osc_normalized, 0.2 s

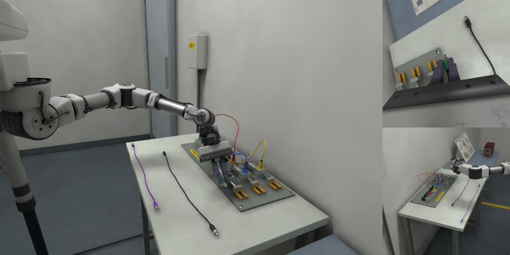R 775 -164 934, 5 -59 -81, -98 14 -16, 13. Base. Camera 431 -699 1335, 37 87 -33, 92 -38 1

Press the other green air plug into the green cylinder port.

[0.023, 0.129, 0.258, 0.225, -0.116, -0.179, 1.00, 0.000, 0.000, 0.000]
